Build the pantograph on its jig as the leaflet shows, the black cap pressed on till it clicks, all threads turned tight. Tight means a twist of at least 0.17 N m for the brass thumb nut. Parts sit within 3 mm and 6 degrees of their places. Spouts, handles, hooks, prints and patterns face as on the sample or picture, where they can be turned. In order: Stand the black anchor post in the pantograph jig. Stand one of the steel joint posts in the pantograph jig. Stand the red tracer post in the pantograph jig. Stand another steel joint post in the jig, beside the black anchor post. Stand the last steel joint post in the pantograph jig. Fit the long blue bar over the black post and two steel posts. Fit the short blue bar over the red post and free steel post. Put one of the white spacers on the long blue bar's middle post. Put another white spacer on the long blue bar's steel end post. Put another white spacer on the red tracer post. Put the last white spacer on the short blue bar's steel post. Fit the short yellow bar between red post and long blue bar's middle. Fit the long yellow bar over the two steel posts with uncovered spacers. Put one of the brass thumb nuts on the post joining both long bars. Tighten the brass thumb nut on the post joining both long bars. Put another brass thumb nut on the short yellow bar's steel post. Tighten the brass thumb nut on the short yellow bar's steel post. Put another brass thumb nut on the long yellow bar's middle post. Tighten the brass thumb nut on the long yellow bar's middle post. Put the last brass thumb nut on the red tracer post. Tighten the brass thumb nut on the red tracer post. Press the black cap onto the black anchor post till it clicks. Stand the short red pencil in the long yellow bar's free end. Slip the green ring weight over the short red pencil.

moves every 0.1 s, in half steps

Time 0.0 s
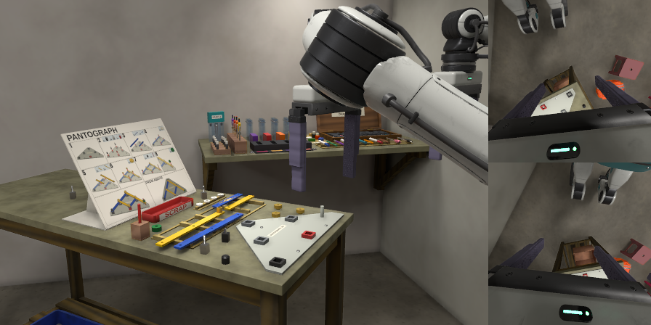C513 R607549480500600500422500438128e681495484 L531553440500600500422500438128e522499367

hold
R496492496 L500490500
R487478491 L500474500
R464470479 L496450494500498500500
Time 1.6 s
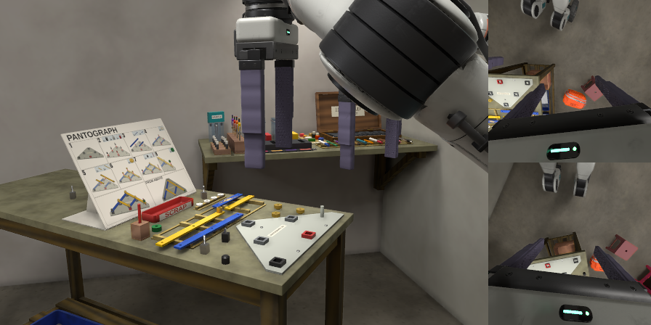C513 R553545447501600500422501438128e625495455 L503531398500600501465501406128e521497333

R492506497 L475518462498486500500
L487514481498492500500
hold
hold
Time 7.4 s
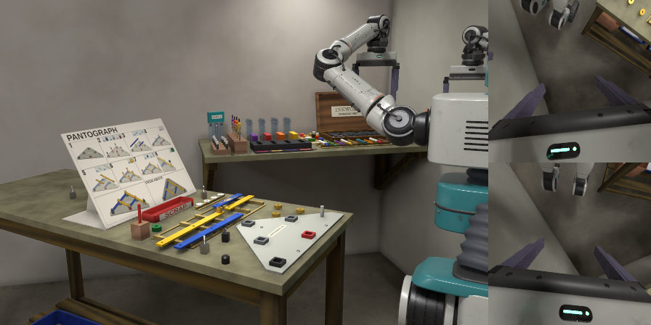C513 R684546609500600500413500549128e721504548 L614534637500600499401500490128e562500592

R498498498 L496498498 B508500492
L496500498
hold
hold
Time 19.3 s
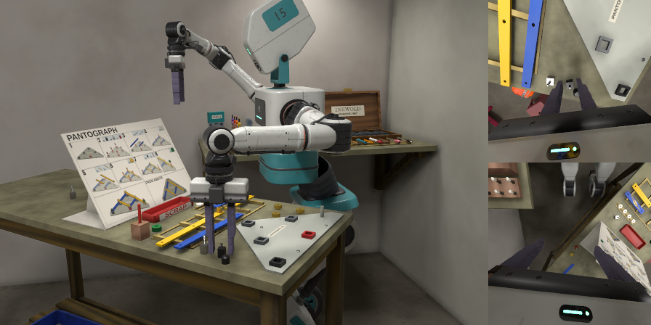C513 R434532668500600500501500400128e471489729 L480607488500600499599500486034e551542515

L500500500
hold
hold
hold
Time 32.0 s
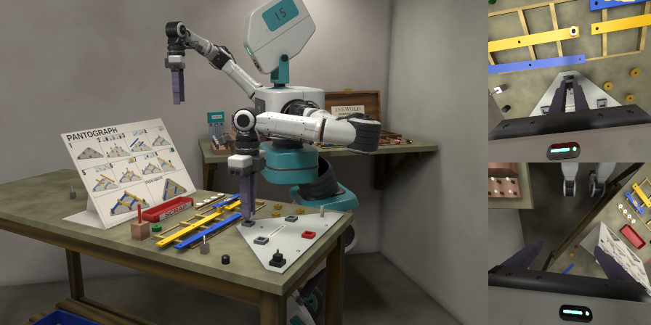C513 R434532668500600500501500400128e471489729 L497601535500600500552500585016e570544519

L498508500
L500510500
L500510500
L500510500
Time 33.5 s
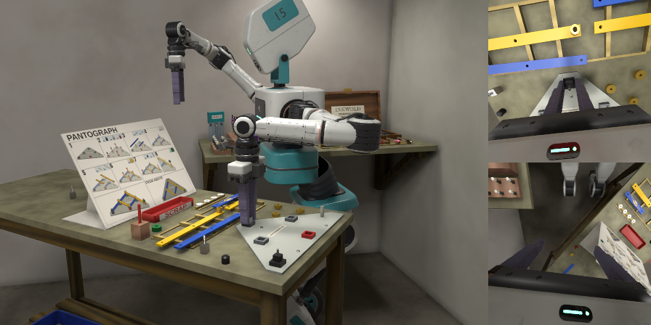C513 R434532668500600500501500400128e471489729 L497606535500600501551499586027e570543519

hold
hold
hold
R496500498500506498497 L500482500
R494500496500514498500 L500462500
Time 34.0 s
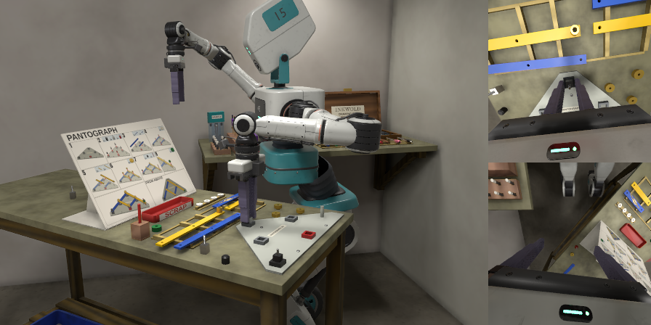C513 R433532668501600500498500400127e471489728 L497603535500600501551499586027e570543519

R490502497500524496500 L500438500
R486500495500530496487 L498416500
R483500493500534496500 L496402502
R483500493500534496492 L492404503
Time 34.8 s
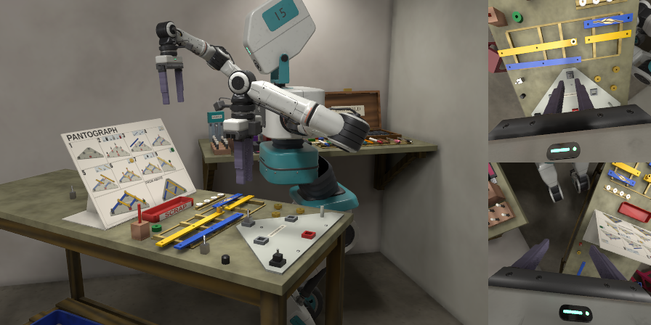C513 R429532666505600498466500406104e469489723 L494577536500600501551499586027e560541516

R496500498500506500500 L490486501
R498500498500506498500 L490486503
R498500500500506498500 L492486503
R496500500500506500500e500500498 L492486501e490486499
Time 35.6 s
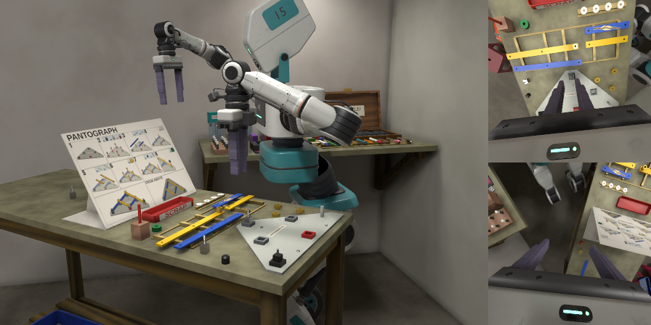C513 R428532666506600497457500410104e469488722 L491571537500600500551500586027e555537515

R496500498498504498493 L490490505e488490501
R498498498500506500500e500502498 L486488503e484490499
R498500500500506500500e500500498 L486492503e486490499
R498502500500504500500 L486498505e490494501
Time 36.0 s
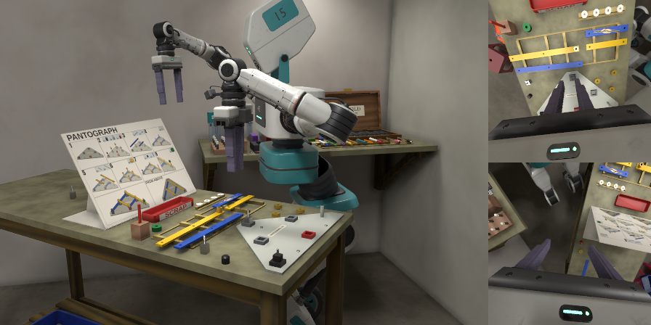C513 R427532665507600497454500411097e469489722 L488569538500600500551500586027e552535515

R496500498500504500500 L486498505e496486500
R498500498500504500500 L488496505e504466504
R498500500500506498500 L486496503e511448509
R498500500 L486498503e511446511
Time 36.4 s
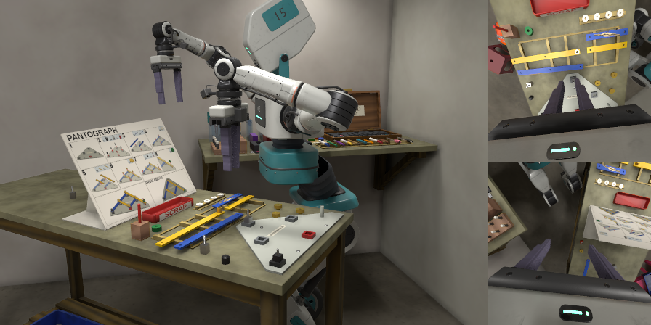C513 R426532665507600496450500413097e469489721 L485568539501600500551500586027e552527516

R498500498500504500500 L486498503e507454512
R498500498500506500500 L486496503e501462510
R498500498 L486496503e499470508
R498500498498504498500 L486496505e496476506
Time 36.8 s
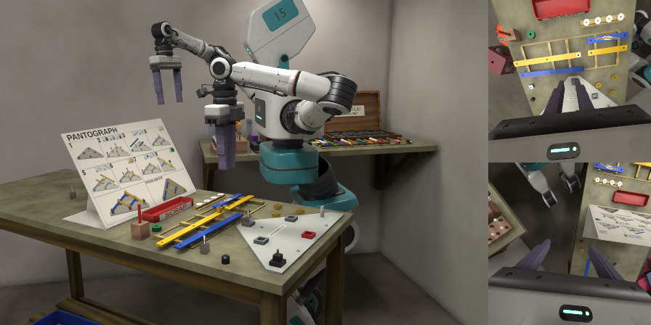C513 R426532665507600496448500415097e469489720 L483568539500600500551500586027e553518518

R498500498498506498500 L488498503e496478506
R496500500500506500500 L488498503e496478506
R498500498500504500500 L488498503e495476508
R498500498500506500493 L482498505
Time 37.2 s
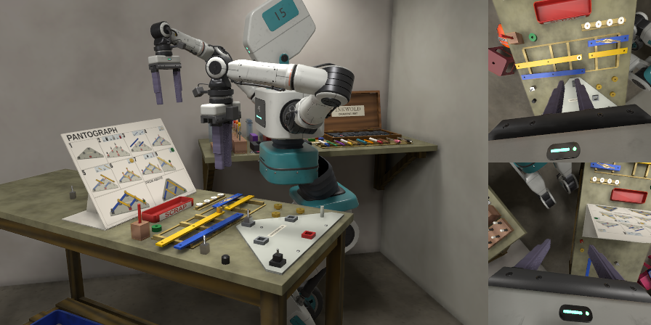C513 R425532664508600495444500417097e469489720 L480567540501600500551500586027e551513520

R492502497498518498500 L457500511
R483502493498530496486 L429506519
R479504492496536496500 L435516519
R479504492496536496479 L459522511
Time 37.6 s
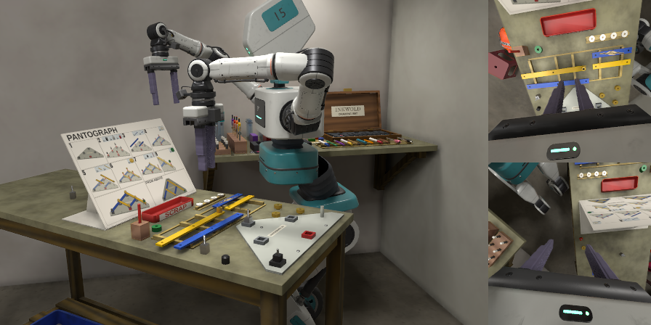C513 R422533663508599492430500429083e468490719 L469569543501600500551500586027e541502525

R483504491496536496500 L480514506
R481506489496538496492
R479506490496538496500
R479506492494538498493
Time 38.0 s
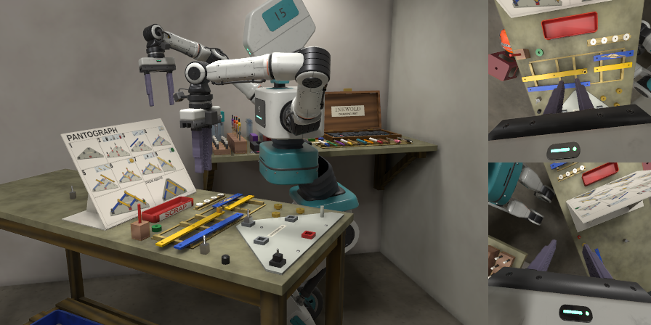C513 R418534661508599485411500455061e466492717 L466571544500600500551500586027e539501525

R481510491494536498500
R479510492494536498493
R479512490494538498500
R479516492494538498493e503496508
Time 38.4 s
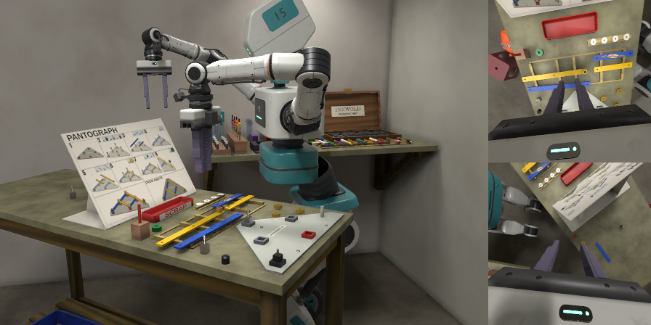C513 R413536659504598479402500482047e466492719 L466571544500600500551500586027e539501525

R477520492494536500500
R477522492494536500492
R477530492494538500500
R477540492494536500496
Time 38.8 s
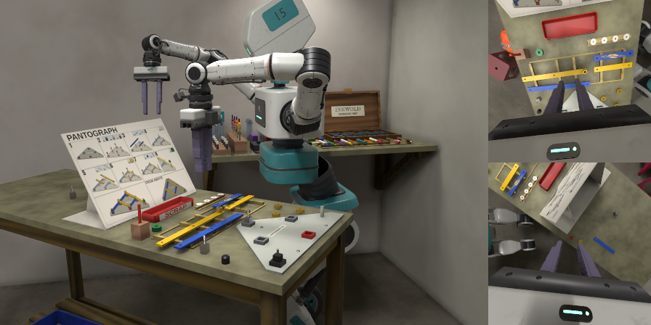C513 R408542657498597475401500510035e466492721 L466571544500600500551500586027e539501525

R481562493496532500500
R486586495496526500500
R492602497498514502500e490520525
R496608500e487524519
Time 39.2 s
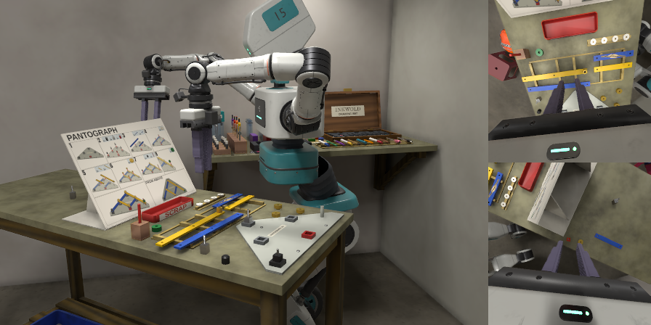C513 R406559656493596473403500525035e465496726 L466571544500600500551500586027e539501525

R500608500e483530513
R500608500e481532509
R500604500 L500500500
R500598500e477546510
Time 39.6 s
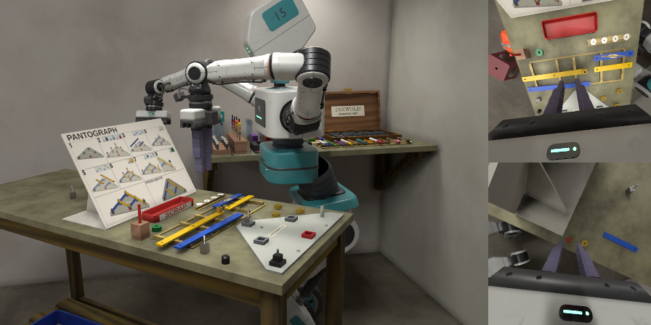C513 R406585656493596474403500525035e460503728 L466571544500600500551500586027e539501525

R500576500e479546510
R500552500e488528505
R500524500
R500508500
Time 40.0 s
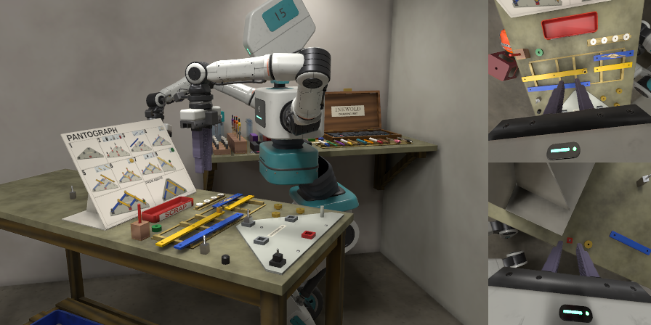C513 R406595656493596473403500525035e457510729 L466571544500600500551500586027e539501525

hold
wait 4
R500512496
R499524490500498498500
R497536488
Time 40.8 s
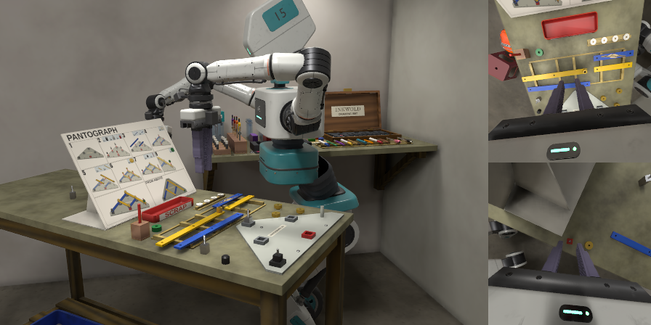C513 R406596656493596473403500525035e456511728 L466571544500600500551500586027e539501525

R497542488
R497538490
R499530490
R500516494
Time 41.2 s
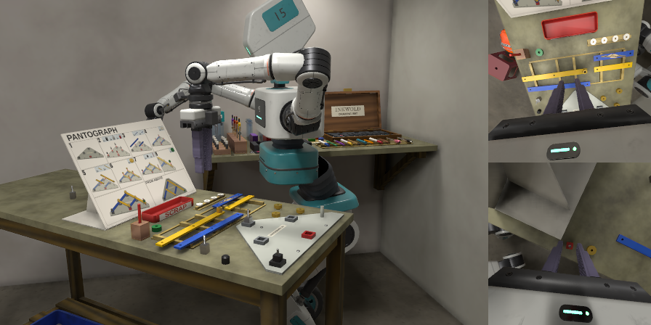C513 R405605653494596473403501524035e454515725 L466571544500600500551500586027e539501525

hold
hold
R500500500500500500465
R500500500
hold
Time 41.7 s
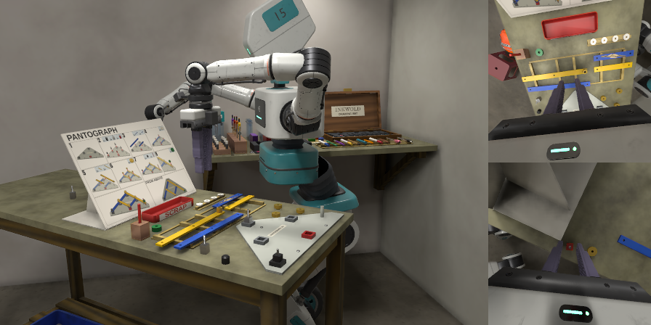C513 R405606653494596473403501524030e454516725 L466571544500600500551500586027e539501525

hold
hold
hold
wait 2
R500482500
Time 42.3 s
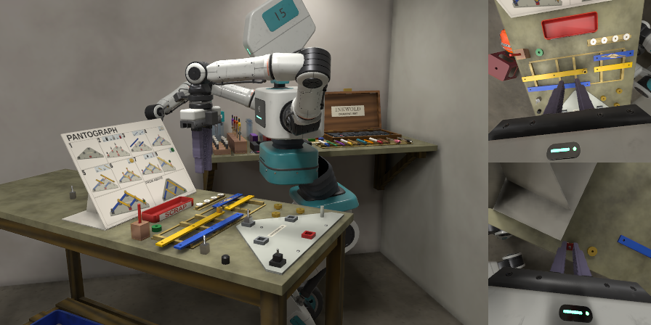C513 R405606653494596474403501524016e454516725 L466571544500600500551500586027e539501525

R500460500
R500432500
R500414500e518460505
R500398500e520456502
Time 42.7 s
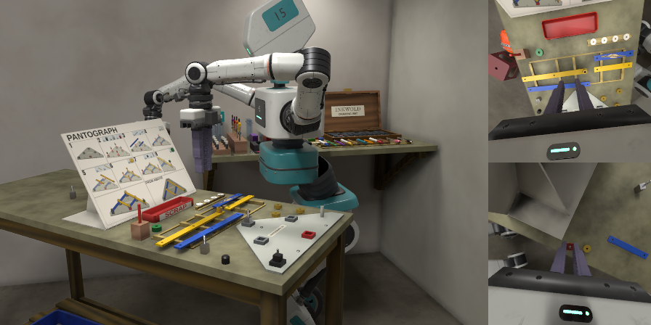C513 R405590653494596473403500524016e457510726 L466571544500600500551500586027e539501525

R502394500500500500500e520460500
R500392500e520462496
R500392500e519464491
R500392500e519466485
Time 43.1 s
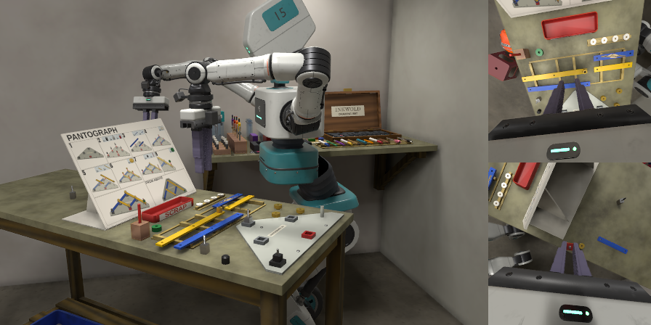C513 R405569653493596473403500524016e461501726 L466571544500600500551500586027e539501525

R500392500e519468481
R500392500e516470475
R500394498500504500500e516472467
R500400494500510500500e515474459
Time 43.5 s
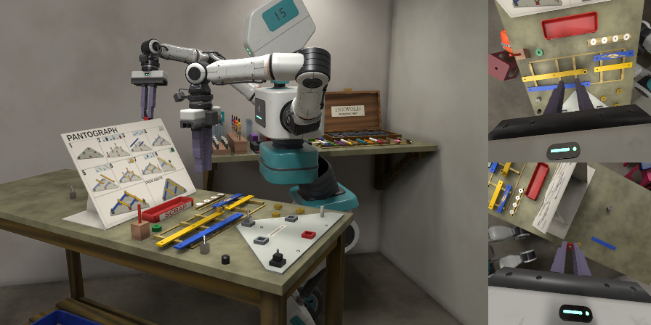C513 R405542653493596473404500526016e465494720 L466571544500600500551500586027e539501525

R499412490500518500500
R499448486500524500500
R497486486500524500500
R495502492500516500500
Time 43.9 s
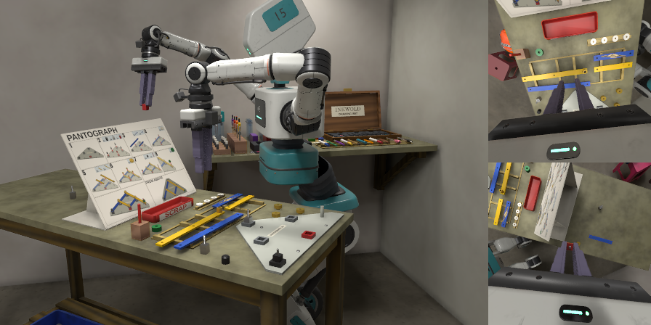C513 R405533650489596474409501542016e467491713 L466571544500600500551500586027e539501525

hold
hold
hold
B500500504
B500500510
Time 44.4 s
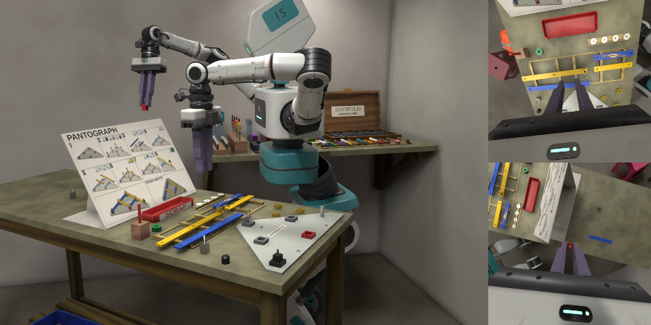C513 R405533649489596474409501542016e467490713 L467571544500600500551500586027e539501525

B500500518
B500500525
R502500498 L502500498 B500500531
B500500538
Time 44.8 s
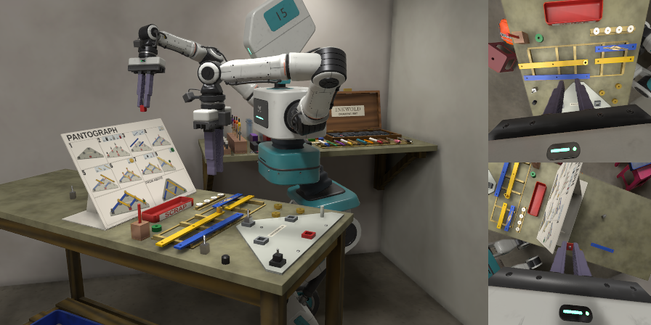C513 R405533639491596474407501536016e463490707 L475571538500600500545500589027e548502525

R500500498 B500500545
R500500498 B500500551
B500500556
B500500561
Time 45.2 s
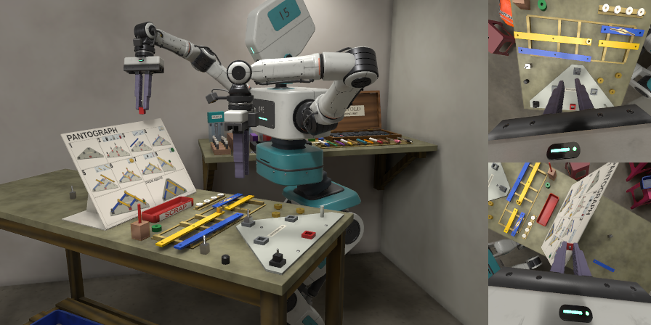C513 R410533614496596473402501519016e456491693 L496571527500600500528500596027e568502527

L502500500 B500500565
R500500498 B500500570
B500500574
B500500577
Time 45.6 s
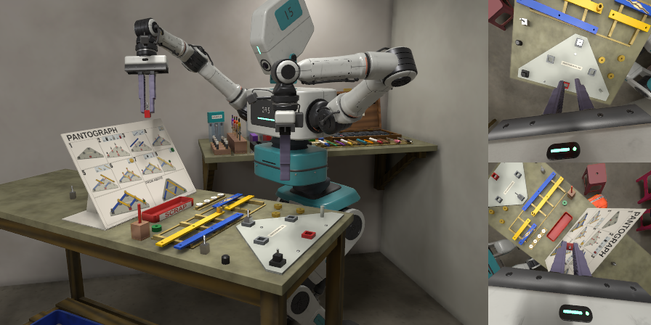C513 R422533585502596473400501497016e449491673 L525571519500600500507500600027e595502534

B500500579
B500500581
B500500583
B500500584
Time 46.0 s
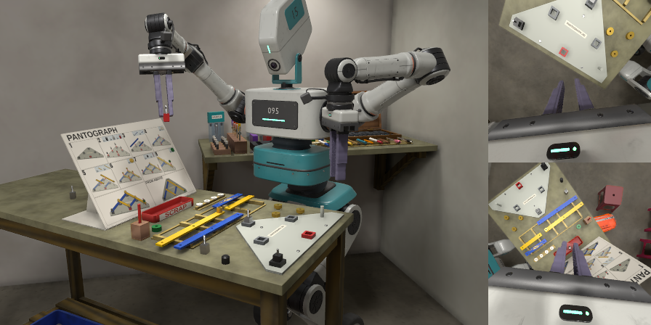C513 R442533557508596474404501472016e448491649 L559571518500600500482500598027e622502549

B500500584
B500500583
B500500581
B500500580
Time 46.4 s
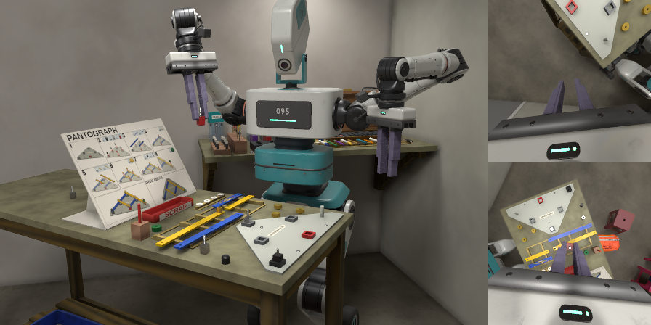C513 R470533534515596477414501449016e452491624 L592571525500600500458500591027e646502572

B500500578
B500500574
B500500570
B500500567
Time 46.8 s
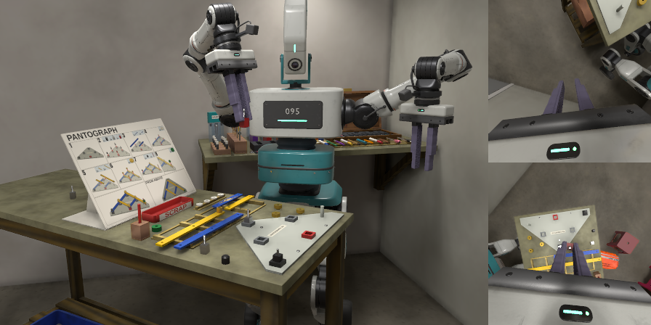C513 R499533520519596480427501431016e461491603 L619571539500600500439500579027e662502597

B500500562
B500500557
B500500551
B500500546
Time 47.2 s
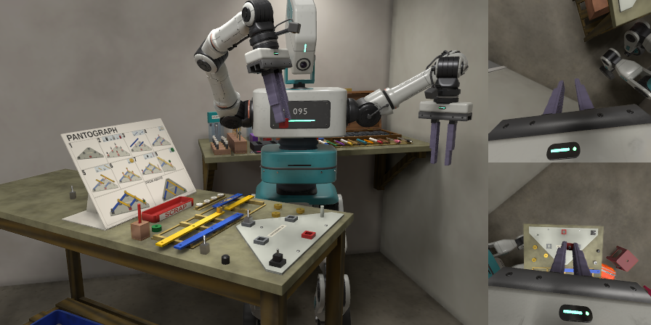C513 R522533513522596484440501420016e471491589 L638571553500600500426500568027e670502618

R498500500 B500500539
B500500532
L498500498 B500500526
B500500519
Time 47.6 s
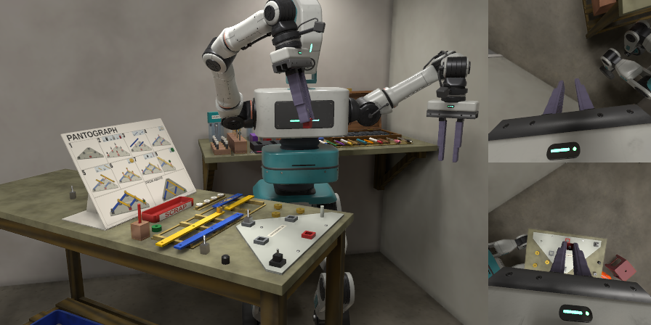C513 R534533512524596486447501415016e478491581 L646571561500600500421500561027e673502631

R498500500 B500500512
hold
hold
hold
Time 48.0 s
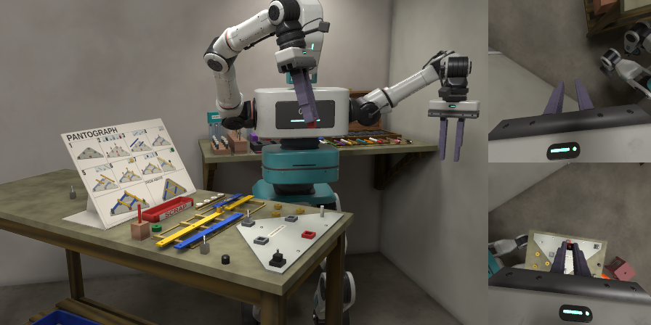C513 R536533512524596486449501414016e479491580 L648571563500600500420500559027e673502633

hold
hold
R500518500
R500540500
R498568498
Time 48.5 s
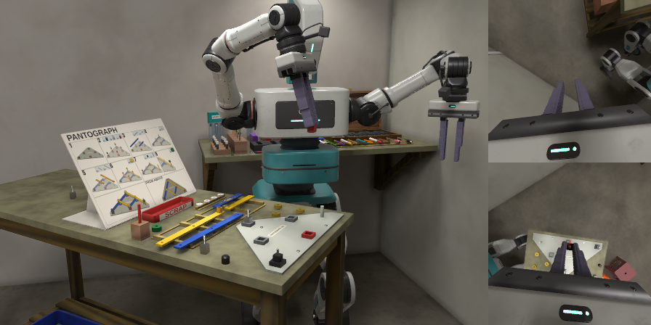C513 R536538512524596486449500414016e477491580 L648571563500600500420500559027e673502633

R498590500
R498606500
R498610500e473524488
R498610500500502500500
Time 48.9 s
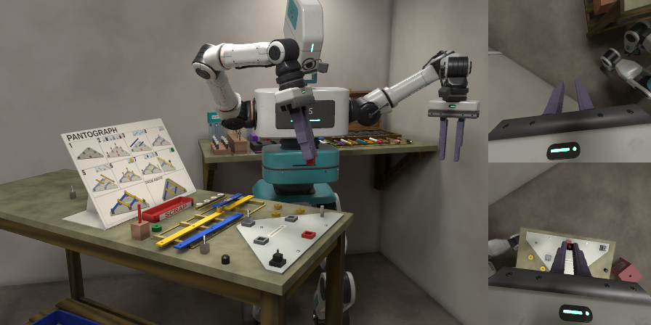C513 R536559512524596486449501414016e470496577 L648571563500600500420500559027e673502633

R498610500
R498612500
R496610500
R498602500e501532482
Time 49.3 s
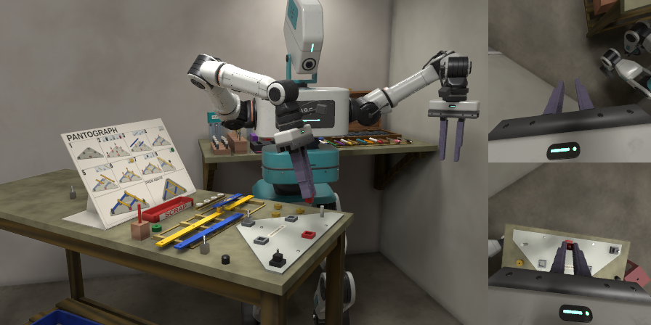C513 R536581512524596486448501414016e467504573 L648571563500600500420500559027e673502633

R498592500e505528484
R500568500e499532484
R498546500e491534487
R498522500e493520492
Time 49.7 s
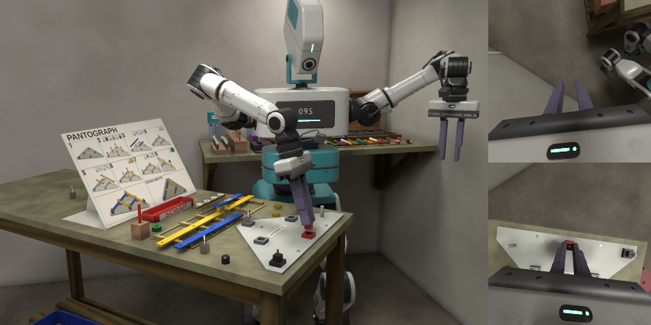C513 R535600512524596486448501414016e467511570 L648571563500600500420500559027e673502633

Re498506498
R500498500
hold
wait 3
R500502500
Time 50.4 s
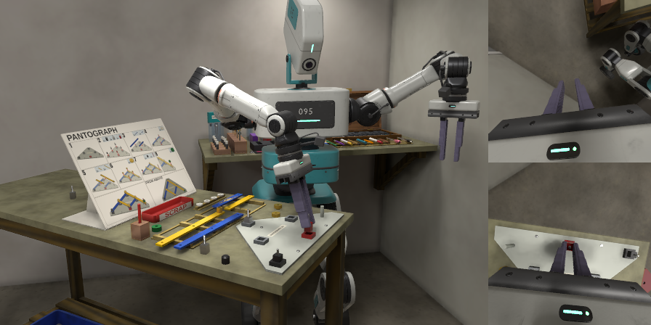C513 R535600512524596486448500414016e467512570 L648571563500600500420500559027e673502633

R500506500500502502500
R502510500
R502510500
R500510502
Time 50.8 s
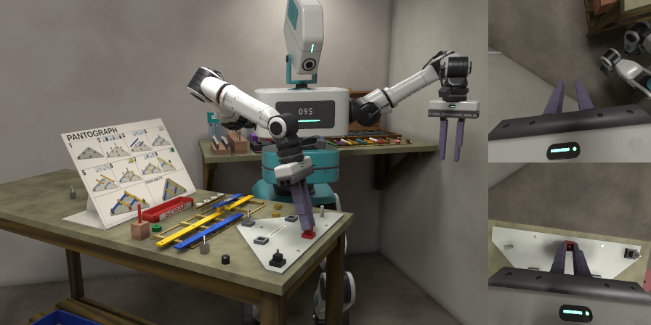C513 R535602512523596486447500415016e468512569 L648571563500600500420500559027e673502633

R500510502
R500510500
R500508500
R500506500
